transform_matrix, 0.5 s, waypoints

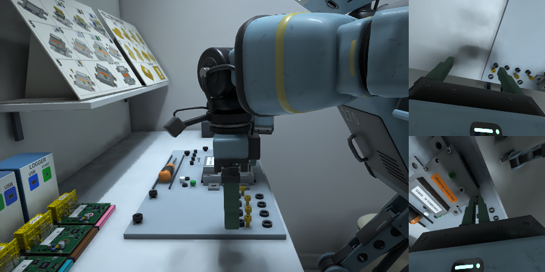R 396 60 78, 0 0 -100, -97 26 0, 8. L 447 327 93, 0 0 -100, 1 -100 0, 101. Base. Camera 451 759 308, 8 -97 -23, -100 -7 -4
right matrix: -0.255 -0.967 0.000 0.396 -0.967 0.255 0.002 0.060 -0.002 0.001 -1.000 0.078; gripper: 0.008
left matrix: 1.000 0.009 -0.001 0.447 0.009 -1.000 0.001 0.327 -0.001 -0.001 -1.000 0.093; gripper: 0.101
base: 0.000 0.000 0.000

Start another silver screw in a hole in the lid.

right matrix: -0.265 -0.964 0.001 0.395 -0.964 0.265 0.005 0.060 -0.005 0.000 -1.000 0.068; gripper: 0.000
left matrix: 1.000 -0.003 -0.004 0.447 -0.003 -1.000 -0.003 0.327 -0.004 0.003 -1.000 0.094
